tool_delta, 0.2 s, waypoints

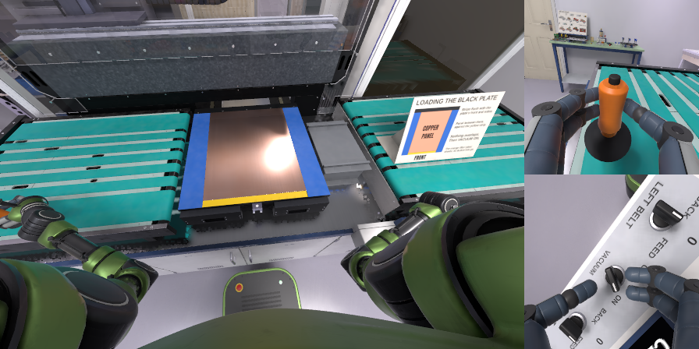R 630 744 136, -9 94 -32, -76 14 64, 30, tips 0 -24 129, 12 22 131, -12 22 131. L -903 573 229, -98 17 -7, -8 0 100, 22, tips 0 20 145, 12 -19 146, -12 -19 146. Base. Camera 842, 0 83 56, 100 0 0

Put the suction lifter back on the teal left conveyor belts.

R509499472501499496501t500499500i500500500m500500500 L500500500500500500485t500472487i500524490m500525489 B500500500
